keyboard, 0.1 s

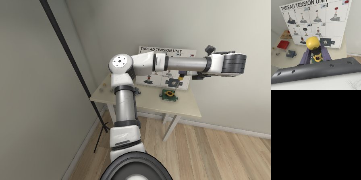R 277 274 454, -15 59 80, 99 6 14, 33. Base. Head 1 42. Camera 495, 0 67 74, 100 0 0

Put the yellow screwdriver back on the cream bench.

> f2 s2 k2 e2 j3 x32
